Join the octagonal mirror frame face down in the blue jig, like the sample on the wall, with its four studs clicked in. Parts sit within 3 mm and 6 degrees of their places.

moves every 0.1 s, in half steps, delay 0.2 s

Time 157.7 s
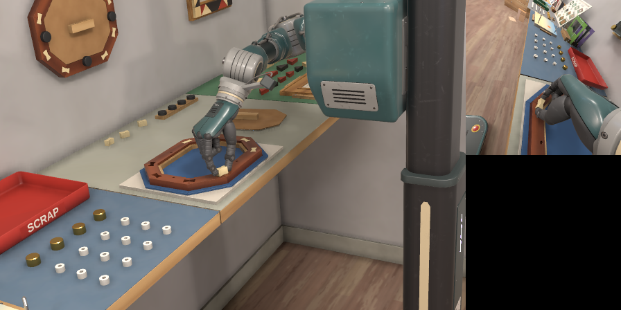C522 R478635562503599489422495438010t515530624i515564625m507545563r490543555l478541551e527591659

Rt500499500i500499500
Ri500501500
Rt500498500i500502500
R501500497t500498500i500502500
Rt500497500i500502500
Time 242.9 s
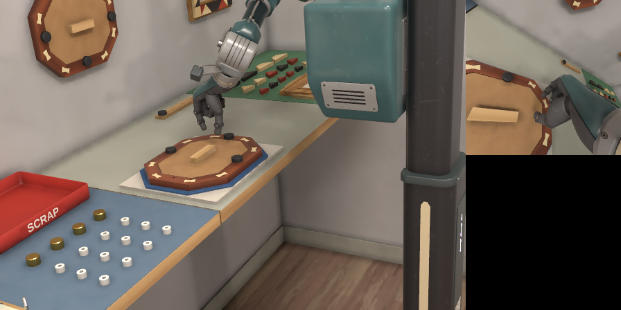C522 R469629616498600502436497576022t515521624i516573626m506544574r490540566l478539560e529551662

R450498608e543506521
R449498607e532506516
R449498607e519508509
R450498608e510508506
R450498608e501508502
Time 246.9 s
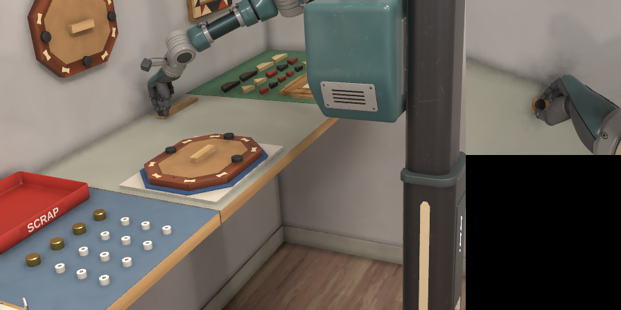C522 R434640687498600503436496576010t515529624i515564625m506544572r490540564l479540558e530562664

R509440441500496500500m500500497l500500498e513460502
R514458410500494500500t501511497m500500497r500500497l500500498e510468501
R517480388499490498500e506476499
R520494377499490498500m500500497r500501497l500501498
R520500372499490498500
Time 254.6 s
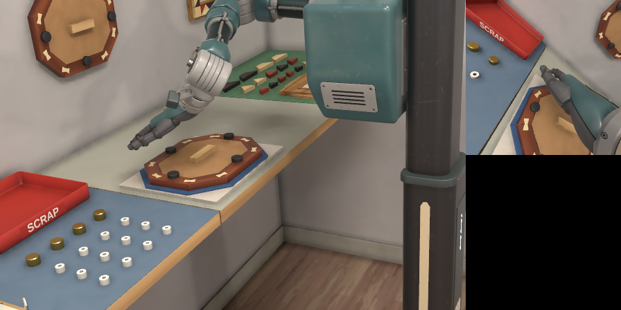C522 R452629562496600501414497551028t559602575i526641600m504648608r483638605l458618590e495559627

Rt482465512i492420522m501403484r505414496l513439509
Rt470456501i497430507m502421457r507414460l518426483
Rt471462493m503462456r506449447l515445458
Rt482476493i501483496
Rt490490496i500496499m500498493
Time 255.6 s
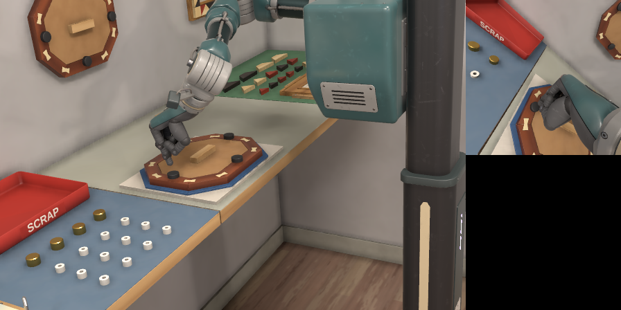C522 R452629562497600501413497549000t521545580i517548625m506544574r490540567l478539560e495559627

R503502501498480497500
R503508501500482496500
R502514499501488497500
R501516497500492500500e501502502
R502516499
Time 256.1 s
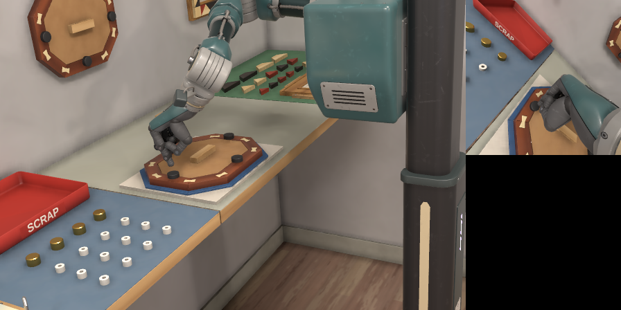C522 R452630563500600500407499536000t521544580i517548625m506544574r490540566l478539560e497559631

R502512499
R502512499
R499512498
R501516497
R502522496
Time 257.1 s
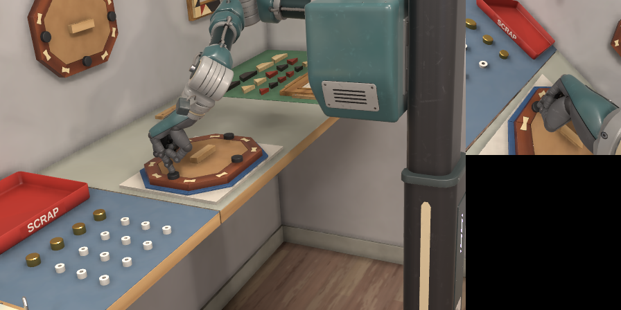C522 R451634563497600499406498535000t521543581i518543623m506544574r490540566l478539560e497561632

Ri498510503
hold
R509528495
R509514495i498512504
R506498499i498512504
R505478504i499509503e506478506
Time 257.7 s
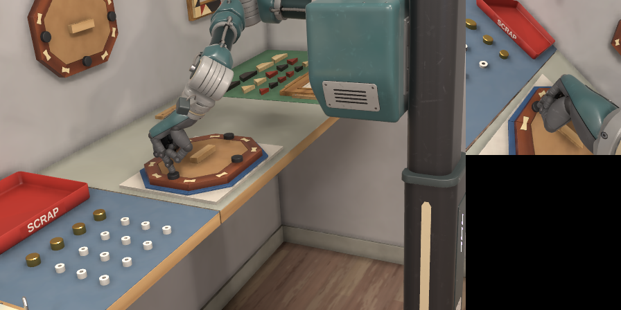C522 R452633563498600499406499534000t521543581i518545623m506544574r490540566l478539560e497561632

R499470522i499508502
R498478543i500498500
R496492568i500495499
R493498586
R489498595e557490564
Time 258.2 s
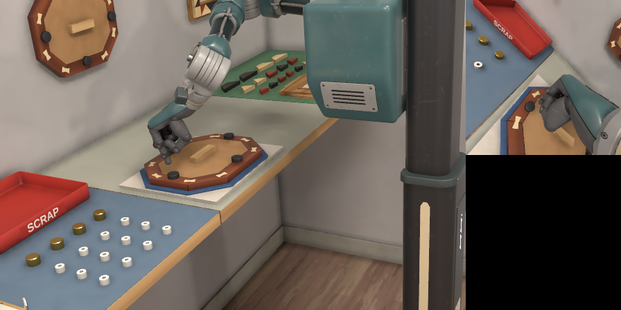C522 R451629570499600500406500534000t521544580i517552626m506544574r490540566l478539560e502557639

R490500597i500499500
R491502587
R493506571
R494510548
R497514523
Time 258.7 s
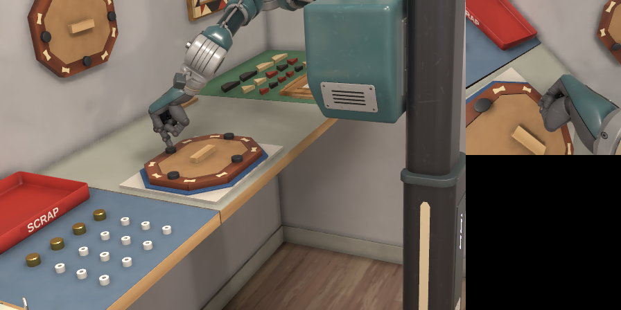C522 R449629595500600500406500534000t521544580i517548624m506544574r490540566l478539560e517557654

R499516505
R500514500
R501512497
R501512497
R501516497e497504499
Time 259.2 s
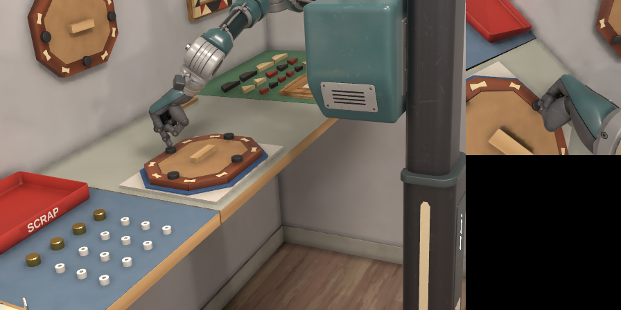C522 R448633600499600500406499534000t521544580i517548624m506544574r490540566l478539560e519559656

R502522496
R505526497
R507532496
R507534496
Ri499505502
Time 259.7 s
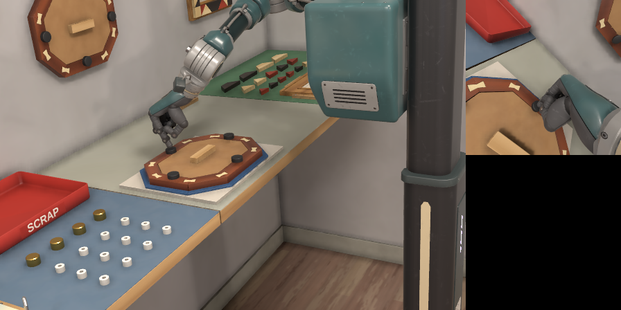C522 R447634600498600500406498534000t521544580i518544623m506544574r490540566l478539560e518559656

Ri499507502
hold
hold
R509518495i499508503
R509504495i498509503
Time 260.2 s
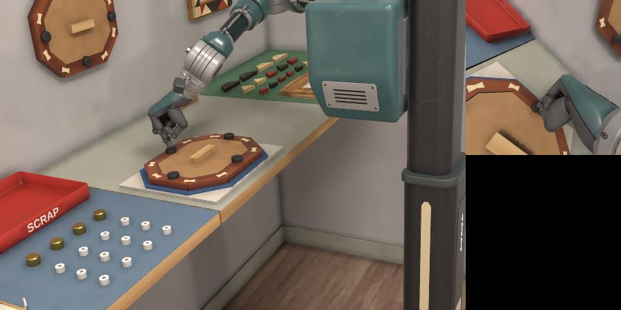C522 R447634601498600500406498534000t521543581i518542623m506544574r490540566l478539560e518560656

R512486497501496497500
R517470501501488497500i498510503
R536470509502472499500i499504501e548472530
R558484519500454500500i500499500e579478546
R576496530500436500500i501496499e608486557
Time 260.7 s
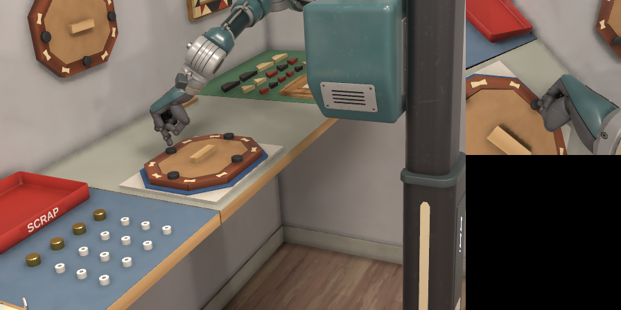C522 R450630601500600500404500528000t521544580i517552626m506544574r490540566l478539560e524556659

R583500535500426500500i501496499e622486553
R578500530499428498500e610480537
R569500527499436498500e588466520
R561500524500444500500e574472512
R557504522500448500500e571506514
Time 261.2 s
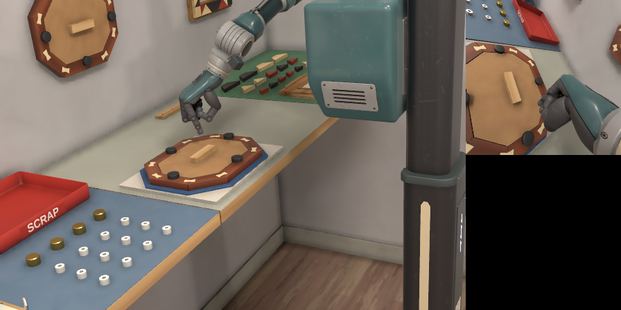C522 R470629610500600501405501469000t521544580i517548625m506544574r490540566l478539560e551550670

R548510518500456500500e560534515
R529514510500472500500
R514514504500486500500
hold
hold
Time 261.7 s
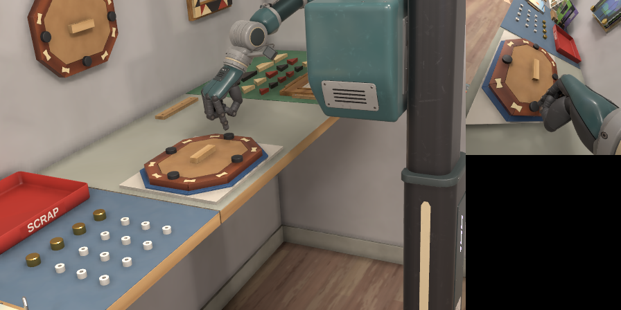C522 R482631615500600501422500437000t521544580i518548625m506544574r490540566l478539560e563554673

hold
R502506496
R501510495500498500500
R501512495
R501514497
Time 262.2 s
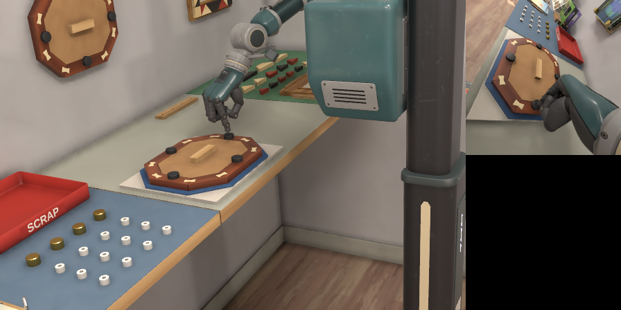C522 R482633615500600500423500436000t521544580i518548625m506544574r490540566l478539560e563555673

R502518499
R503524498i499503501
R504530500
R505534501e499520503
R506534503502500496500e499518503
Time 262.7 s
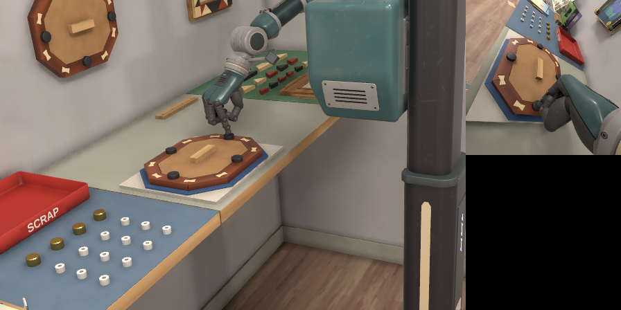C522 R481634614499600500424499435000t521544580i518543623m506544574r490540566l478539560e562555673

Re496516500
Ri498508503
R509534504i498509503
R509532504i498510503
R509520504
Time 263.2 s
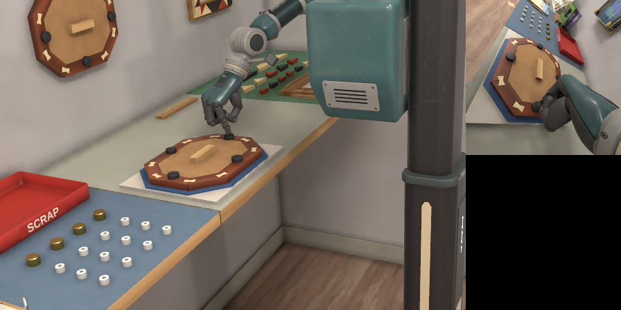C522 R481634614499600500424499435000t521544580i518542622m506544574r490540566l478539560e562557673

R508506502i497513504
R505488497502498499500i497513504
R503470489502496499500i498510503
R504470475500488500500i499504501
R506484459500480500500i501495499
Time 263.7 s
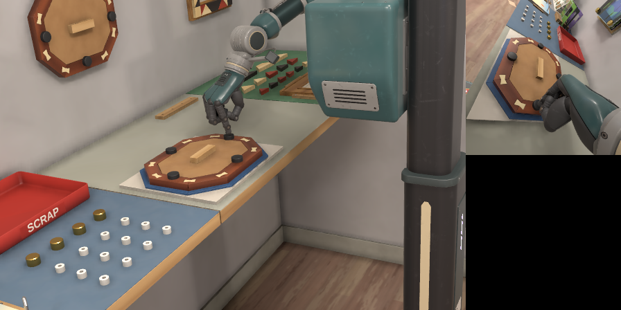C522 R482632614500600500424500435000t521544580i516553626m506544574r490540566l478539560e563556673

R508496447500474500500i501493498
R507500438500468500500e456494493
R509500432500466500500
R509500432500466500500
R510500434500466500500
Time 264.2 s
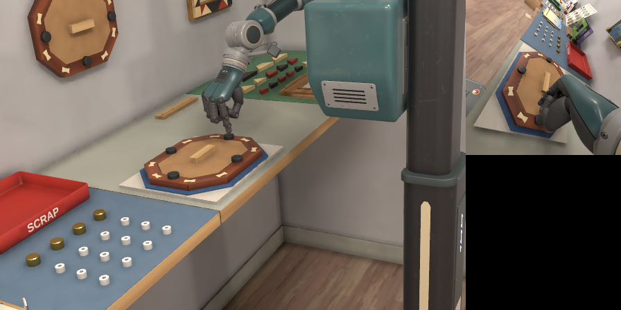C522 R484629600500600500443500418000t521544580i517548625m506544574r490540566l478539560e554554671

R508500435500466500500
R508500435500466500500
R509502437500468500500e444504480
R507506445500472500500
R505510458500478500500
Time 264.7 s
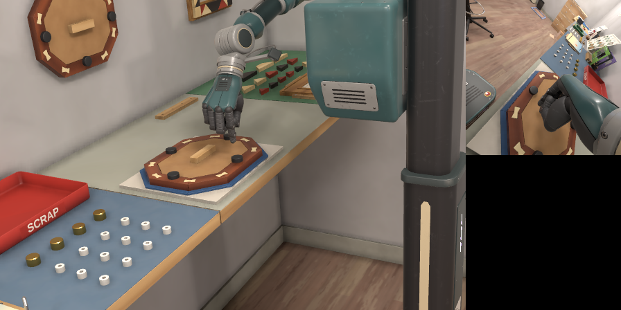C522 R485629585500600501469501405000t521544580i517548625m506544574r490540566l478539560e538555667

R504514475500488500500
R502514487500494500500
R501514495
R501512497
R501512497
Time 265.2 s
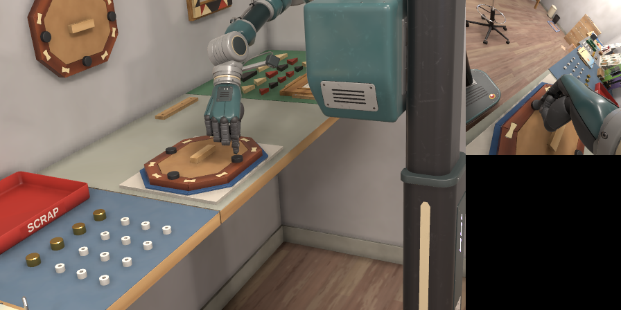C522 R486633577500600501483501401000t521544580i517548625m506544574r490540566l478539560e532558664

R501514497i500499500
R502520499i500499500
R501526502i500501500
R502530503i499503501
R503534505
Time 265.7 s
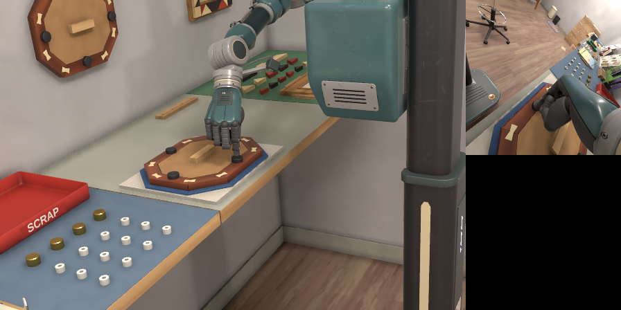C522 R486634577499600500483500401000t521544580i518544623m506544574r490540566l478539560e531559664

R504534507i499506502
R505534509i499508503
Ri499508503
hold
R505532509i498509503
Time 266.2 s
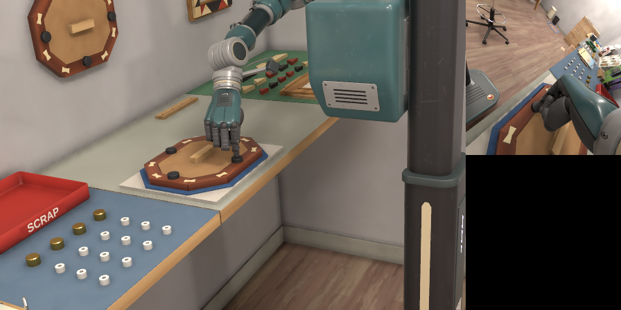C522 R486634576499600500483500401000t521544580i518542622m506544574r490540566l478539560e531559664

R505522509i498510503
R504508507i498511503e503494501
R503480505e508480502
R506446506i498510503e524468509
R513420513i499503501e540464513
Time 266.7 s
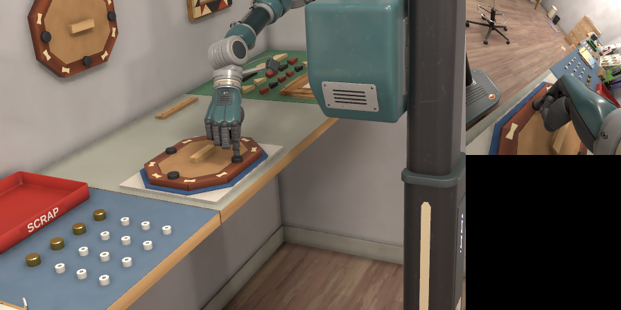C522 R486633578500600501483501401000t521544580i517548625m506544574r490540566l478539560e532558664

R520414523i500499500e556468520
R523420535i501495499e563476521
R523430540e565482520
R520450530500500500500e553490515
R512472516e534496510
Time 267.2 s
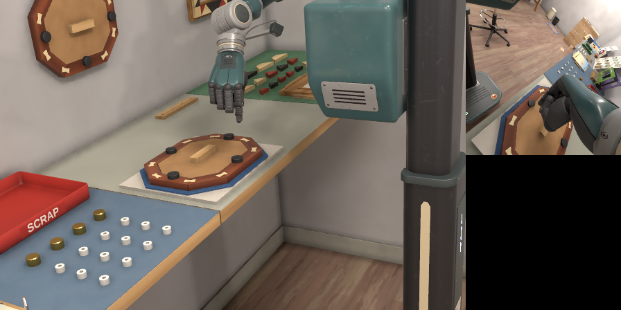C522 R491612586500600501483501402000t521544580i517547624m506544574r490540566l478539560e546550669

R505490504
R502498499
R501500497
hold
hold
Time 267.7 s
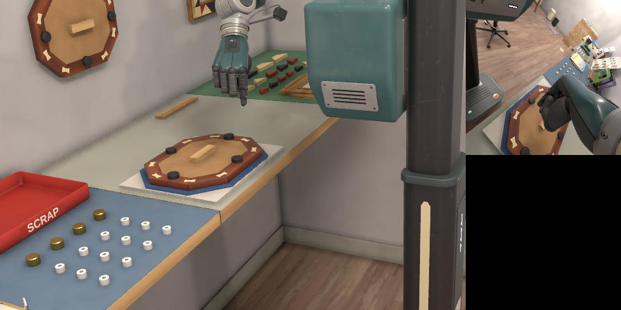C522 R493608588500600501483501401000t521544580i518546624m506544574r490540566l478539560e550549670

hold
hold
R500502496
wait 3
Rt500501502i499505501m500500501
Rt499498517i498519504m500501511r500499505l500499501
Rt497481538i499538504m498514534r499501525l501498514
Rt495458541i500548501m498537546r497528550l499510538
Rt495448526i503541498m498557538r496556549l494542546
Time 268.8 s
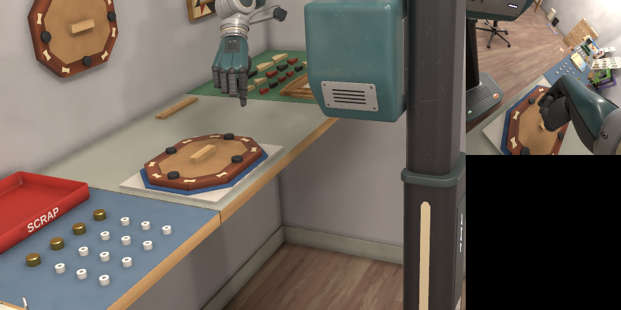C522 R493608588500600501483501401000t521544590i517554626m506543581r490539570l478538561e550549670

Rt497463507i505529495m500544517r498557529l493562529
Rt499480498m500526502r500542506l496554505
Rm500512499r501520498l499526495
Rl500510495
Rl500505497
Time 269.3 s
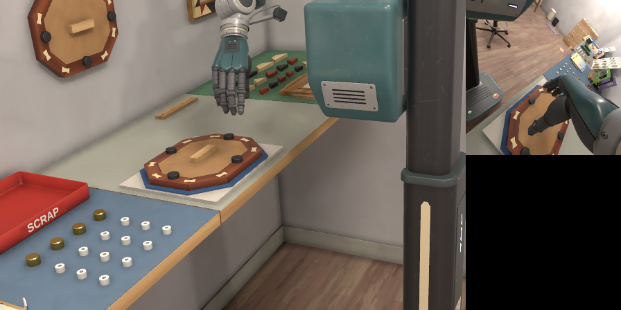C522 R493608588500600501483501401096t515490624i521604625m504601625r487601623l472598606e550549670

hold
Rl500502499
hold
hold
hold
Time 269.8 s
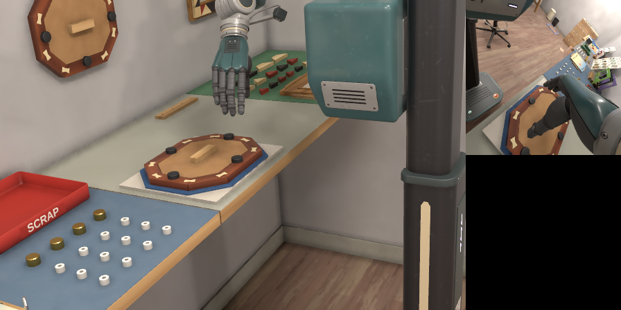C522 R493608588500600501483501401096t515488623i521605625m504606625r488606621l472605602e550549670

hold
hold
hold
hold
hold
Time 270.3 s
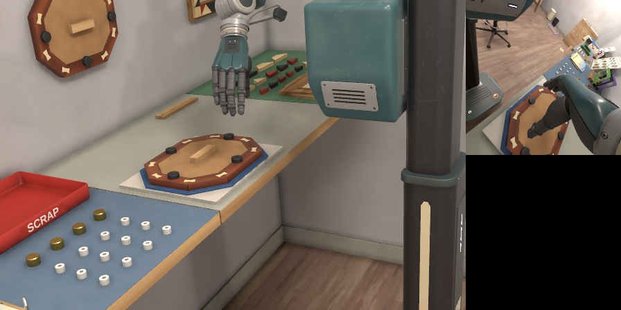C522 R493608588500600501483501401096t515488623i521605625m504606625r488606621l472605602e550549670

done
